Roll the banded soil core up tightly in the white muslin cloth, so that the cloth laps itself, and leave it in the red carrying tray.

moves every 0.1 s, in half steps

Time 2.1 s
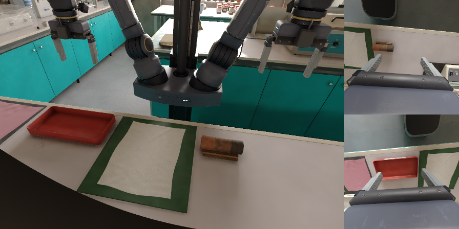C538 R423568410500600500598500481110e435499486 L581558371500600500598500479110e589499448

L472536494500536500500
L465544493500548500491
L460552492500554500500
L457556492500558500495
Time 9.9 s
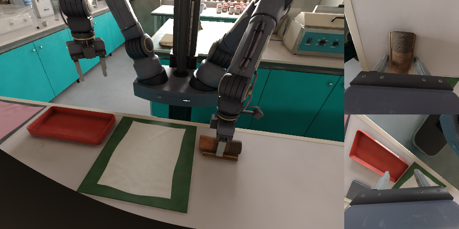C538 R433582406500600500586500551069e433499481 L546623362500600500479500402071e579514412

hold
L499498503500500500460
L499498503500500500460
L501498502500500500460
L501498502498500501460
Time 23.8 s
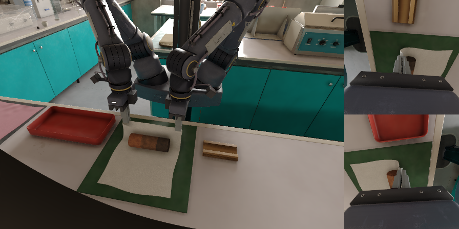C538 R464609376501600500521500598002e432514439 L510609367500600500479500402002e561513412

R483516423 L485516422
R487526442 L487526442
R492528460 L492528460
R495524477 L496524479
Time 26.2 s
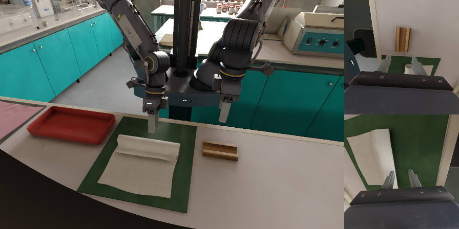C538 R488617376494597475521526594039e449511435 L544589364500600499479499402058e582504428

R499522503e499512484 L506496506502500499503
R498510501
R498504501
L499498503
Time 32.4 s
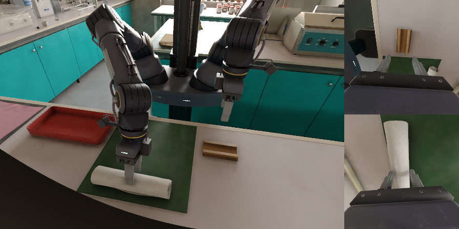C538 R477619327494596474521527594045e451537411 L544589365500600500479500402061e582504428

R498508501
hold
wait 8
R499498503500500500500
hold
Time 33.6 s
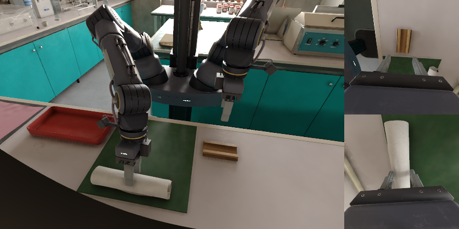C538 R477619327494596473520527594045e451537411 L544589365500600500479500402061e582504428

hold
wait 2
R499500503500500500526
hold
hold
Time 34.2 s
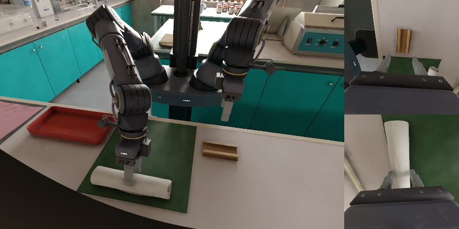C538 R477619327494596473520527594053e451537411 L544588365500600500479500402061e582504428

hold
hold
hold
R501500502
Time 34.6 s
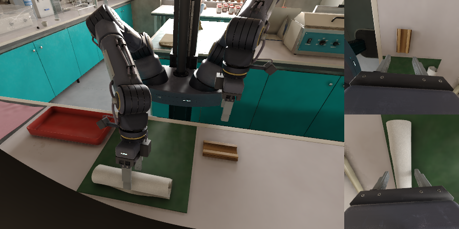C538 R477619327494596473520527594071e451537411 L544588365500600500479500402061e582504428

R501510502502500499500
R500518500
R498524497
R496522493
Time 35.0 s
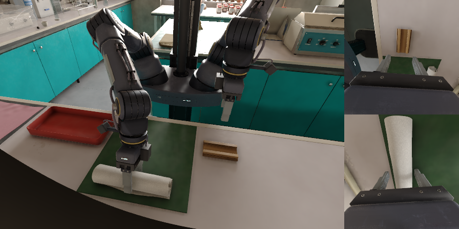C538 R477623326495597474521526594071e451540410 L544589365500600500479500402061e582504428

R497516495
R499510498
R500502500500500500500
hold
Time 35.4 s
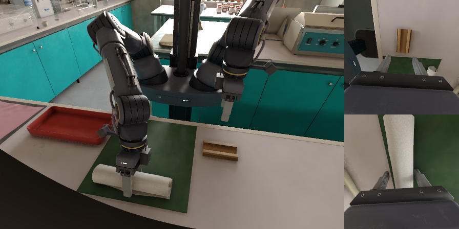C538 R476625326495597475521526594071e451542409 L544589365500600500479500402061e582504428

hold
R501498502500500500460
R499498503500500500460
R499498503500500500460
R499498503500500500460
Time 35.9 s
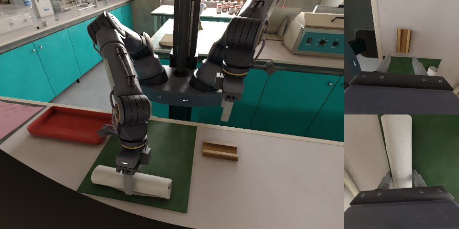C538 R477625326495597475520526594050e451542409 L544589365500600500479500402061e582504428

R498498501500500500490
R498498501500500500490
R498498501498500501490
hold
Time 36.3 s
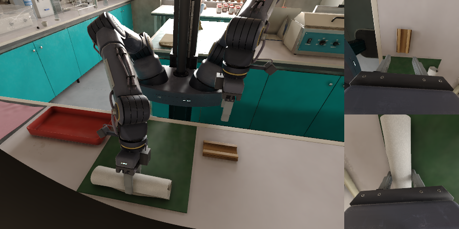C538 R476625325495597475520526594050e451542409 L544589365500600500479500402061e582504428

hold
hold
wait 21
R500478504
R501454509
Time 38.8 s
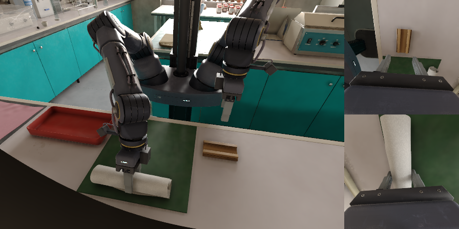C538 R476623326494597475520526594050e451541409 L544589365500600500479500402061e582504428

R503420512
R501402521
R476412534
R445440551
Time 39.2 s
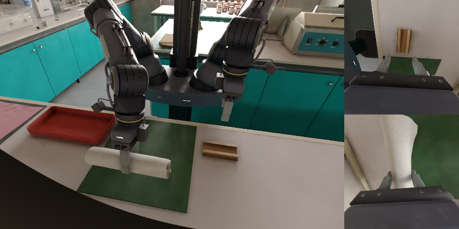C538 R474607331494597474520526594050e449531415 L545589365500600500479500402061e582504429

R417472564500498500500
R409488569
R404496569
R404496569
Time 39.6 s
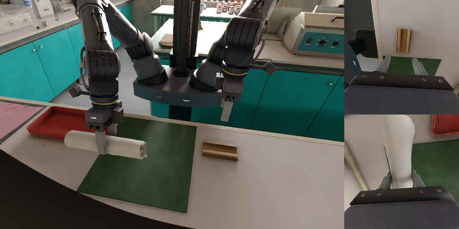C538 R455605344495596474519526595050e436522428 L544589365500600500479500402061e582504428

R404496572500498500500
R404496572e443478567
R404496572
R404496569
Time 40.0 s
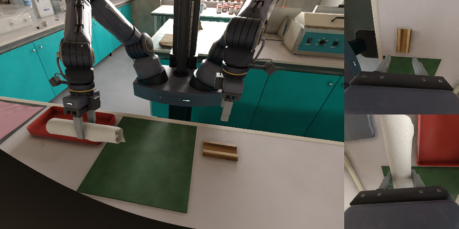C538 R435605359495596474518526595050e425516442 L544588365500600500479500402061e582504428

R405496571500498500500
R407496570
R405496571
R406500568
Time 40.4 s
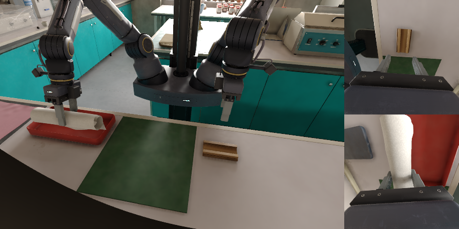C538 R415605373495596474517526595050e419512456 L544588365500600500479500402061e582504428

R426522556500498500500
R447546543
R477562535
R498562534
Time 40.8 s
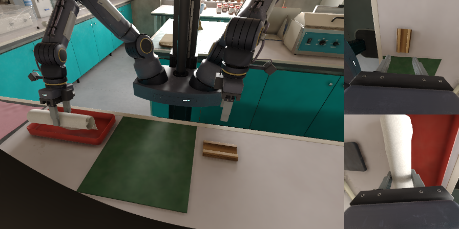C538 R406615381496597474517526595050e415513461 L544589365500600500479500402061e582504428

R510552543
R512534549
R508524547
R506518536
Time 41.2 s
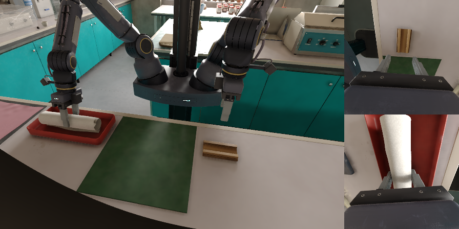C538 R408623390496596474517526595050e415513463 L544588365500600500479500402061e582504428

R505514523
R504508514
R503500508
hold
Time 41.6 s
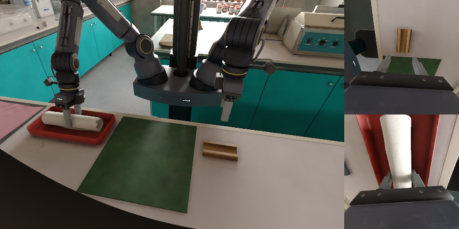C538 R408625393496596474516526595050e415513463 L544588365500600500479500402061e582504428

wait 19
R501496502
hold
hold
hold
hold
R501498502500500500514
hold
hold
hold
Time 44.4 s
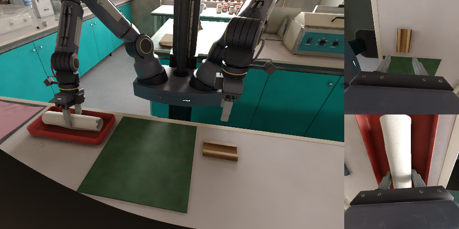C538 R408625393496597474517526595060e415513464 L544588365500600500479500402061e582504428

hold
hold
R502492503
R503478508
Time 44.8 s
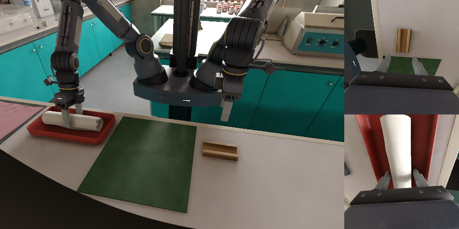C538 R408624393496597474517526595064e415513464 L544589365500600500479500402061e582504428

R504454514
R504426521
R496410528500500500505
R485408536
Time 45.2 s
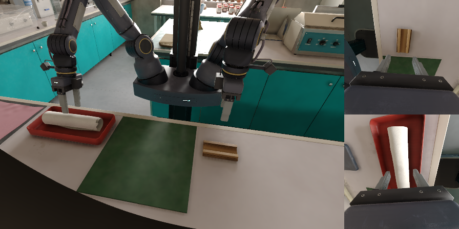C538 R408609397496596474517526595064e420506473 L544588365500600500479500402061e582504428

R469416538500500500513
R457418541
R458432538500500500503
R469450529
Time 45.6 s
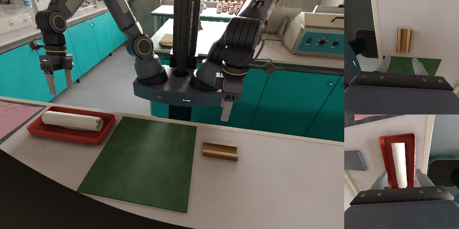C538 R400594405495596474517526595080e429501484 L544588365500600500479500402061e582504428

R483470518
R493488507
hold
hold
hold
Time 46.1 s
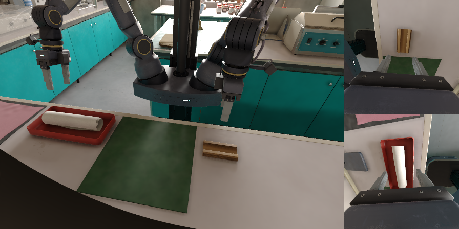C538 R398591406496597474517526595080e431500485 L544588365500600500479500402061e582504428

hold
hold
hold
R504498502
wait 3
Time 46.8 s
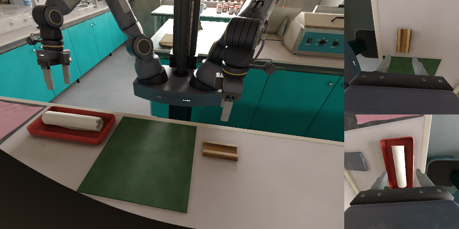C538 R399591406496597474517526595080e431500486 L544588365500600500479500402061e582504428

hold
hold
hold
hold
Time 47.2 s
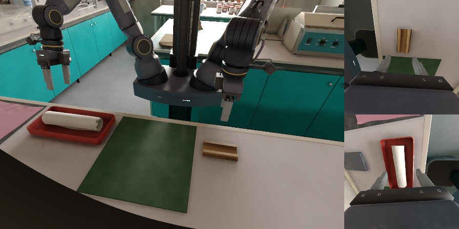C538 R399591406496597474517526595080e431500486 L544588365500600500479500402061e582504428

hold
hold
hold
hold
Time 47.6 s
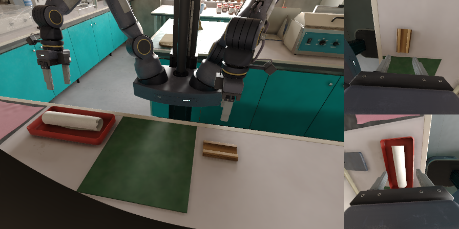C538 R399591406496597474517526595080e431500486 L544588365500600500479500402061e582504428

done
